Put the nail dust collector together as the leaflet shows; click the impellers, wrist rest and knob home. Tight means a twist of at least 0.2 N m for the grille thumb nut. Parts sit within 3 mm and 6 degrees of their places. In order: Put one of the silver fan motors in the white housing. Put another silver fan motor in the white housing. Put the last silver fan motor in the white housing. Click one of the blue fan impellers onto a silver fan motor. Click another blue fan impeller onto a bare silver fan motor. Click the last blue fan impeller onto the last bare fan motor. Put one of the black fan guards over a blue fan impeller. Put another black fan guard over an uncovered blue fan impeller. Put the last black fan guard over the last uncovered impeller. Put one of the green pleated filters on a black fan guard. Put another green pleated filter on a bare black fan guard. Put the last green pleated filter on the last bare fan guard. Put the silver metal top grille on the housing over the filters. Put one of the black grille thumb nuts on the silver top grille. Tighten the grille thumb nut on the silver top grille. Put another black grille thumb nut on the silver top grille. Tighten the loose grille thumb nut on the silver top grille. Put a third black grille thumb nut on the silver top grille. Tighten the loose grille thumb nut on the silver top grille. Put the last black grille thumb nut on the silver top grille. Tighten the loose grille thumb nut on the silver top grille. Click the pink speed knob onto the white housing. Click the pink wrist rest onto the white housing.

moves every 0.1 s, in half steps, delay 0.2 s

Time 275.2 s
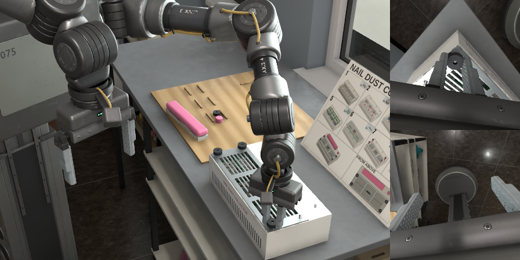C533 R458644441500600500427500432110e394553460 L543725492500600501423500564023e534623544

L499500497499610502500
L499500497500574500500
L499500497500532500500
hold
hold
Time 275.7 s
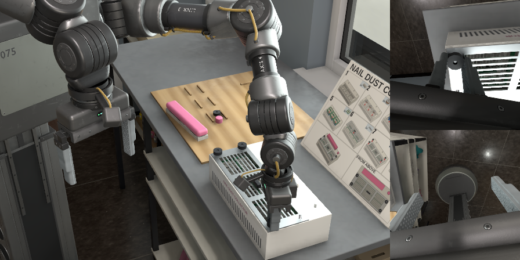C533 R458644441500600500427500432110e394553460 L543725492500600500494500600023e533620543

L498500499500498500511
L498500499500488500500
L498500499500454500500
L500500500500416500500
L499500502500390500500
L500500500500382500500
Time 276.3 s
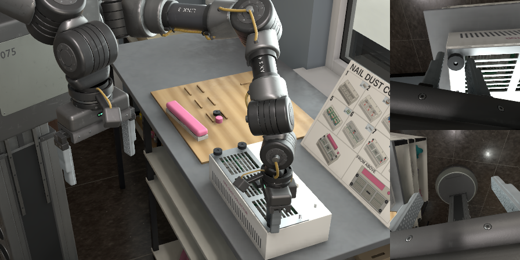C533 R458644441500600500427500432110e394553460 L543725492500600500484500599034e533621543

L500498500500380500500
L500500500500380500500
L500500500500382500500
L500500500500382500500
L499500502500382500500
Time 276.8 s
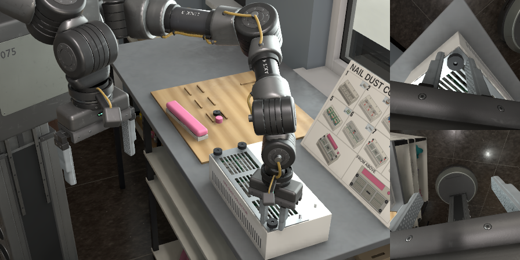C533 R459644441500600500427500432110e394553460 L543725492500600500410500544034e535627546

L499500502500382500500
L500500500500382500500e501508503
L501498498500382500500e502498496
L498498499500384500500e501494498
L499500502500382500500e502498501
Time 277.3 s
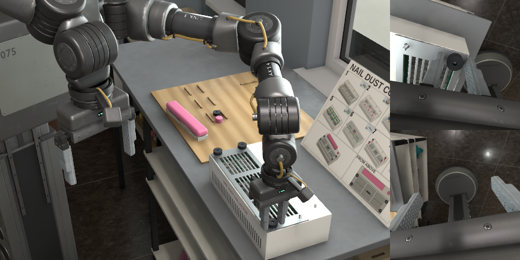C533 R459644441500600500427500432110e394553460 L543725492500600500415500447034e536632548

L500500500501380498500e499498497
L500500500500380500500
L498500499500382500500e501502498
L500498500500380500500e501498498
L501498498500382500500e500494496
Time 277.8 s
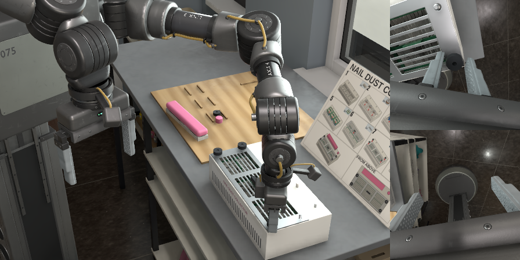C533 R458644441500600500427500432110e394553460 L543725492500600500497500400034e536632547

L499500502500382500500e499498502
L499500502500382500500e499498502
L500498500500382500500e501500498
L500500500499380502500e503500499
L500500500500380500500e501502498
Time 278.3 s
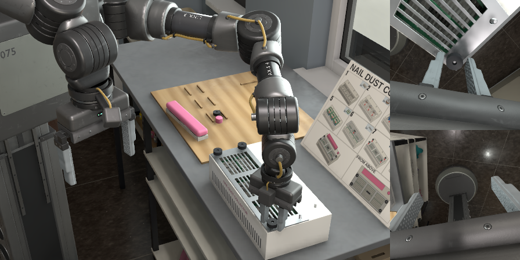C533 R458644441500600500427500432110e394553460 L543725492500600500577500436034e536632548

L500498500500380500500e499500502
L498498499500382500500e500500500
L499500502500380500500e499500502
L499502502500390500500
L500498500500426500500
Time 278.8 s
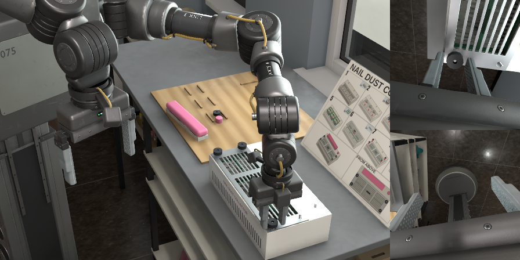C533 R459644441500600500427500432110e394553460 L543724492500600500592500540034e536632547

L500500500499468502500
hold
L500500500500500500500
hold
L498500499500502500479
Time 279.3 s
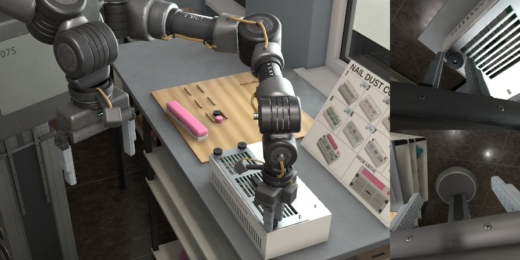C533 R459644441500600500427500432110e394553460 L543724492500600500559500581034e536633548

L498500499500504500500
L500500500500526500500
L500500500500566500500
L500500500500600500500e501476492
L500500500500616500500
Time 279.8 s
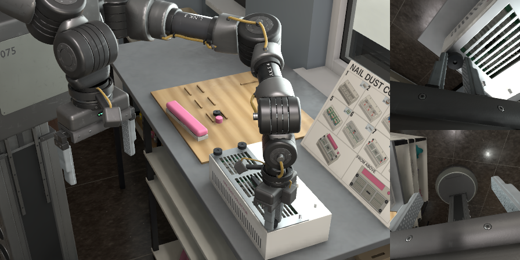C533 R459644441500600500427500432110e394553460 L543724492500600500563500577024e536633548

L500500500500618500500
L500500500500620500500
L500500500500618500500e497472492
L500500500500620500500
L502500501500620500500
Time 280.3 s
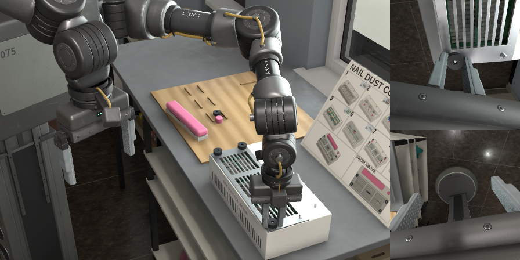C533 R458644441500600500427500432110e394553460 L543724492500600500600500496024e535628546

L502500501500622500500e496486494
L502500501500620500500e500498500
L502500501500620500500
L503500499500618500500e499502497
L503500499500620500500e500500500
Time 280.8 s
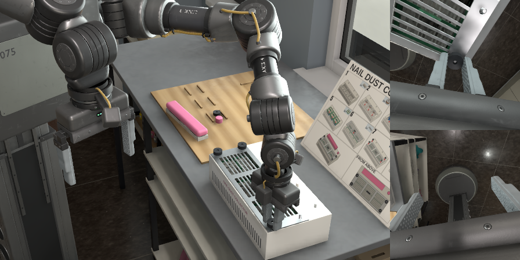C533 R458644441500600500427500432110e394553460 L542725492500600500558500419024e534624544

L503500499500620500500e500504500
L503500499500620500500e500504500
L503500499498620499500
L503500499498620499500e501502503
L503500499498620499500
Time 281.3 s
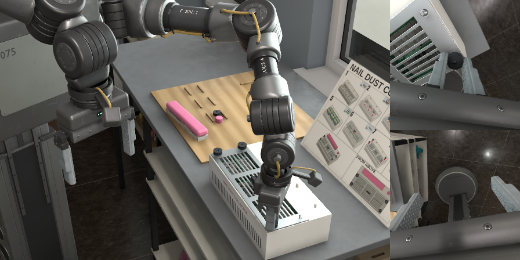C533 R458644441500600500427500432110e394553460 L542725492500600501453500412024e534624544

L501500498500620500500e499502497
L502500496500620500500e502500501
L502500496498620499500
L501500498498620499500e501502503
L501500498498620499500
